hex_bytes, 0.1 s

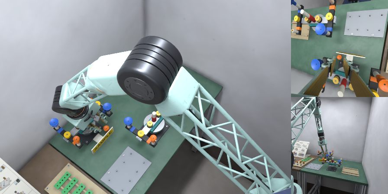R -226 1198 641, 20 95 23, -57 30 -76, 33. Base. Camera 1312, -1 84 55, 100 1 0

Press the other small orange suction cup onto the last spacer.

7FE8058A2800800800CFC800800800
